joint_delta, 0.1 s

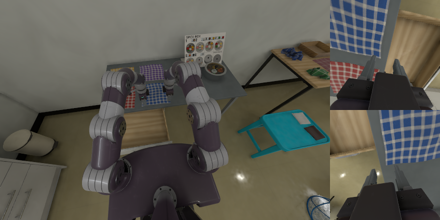R joints -6 48 16 72 1 43 -84, 551 -134 892, 1 1 -100, 100 0 1, 50. L joints -15 59 -1 78 0 44 -75, 545 56 887, -1 0 -100, -100 0 1, 50. Torso joints 721. Base. Head -10 58. Camera 11 -12 1583, 52 -9 -85, -17 -99 0

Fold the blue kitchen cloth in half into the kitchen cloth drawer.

R500498501503500499500500 L500498501503500498500500 B549497500
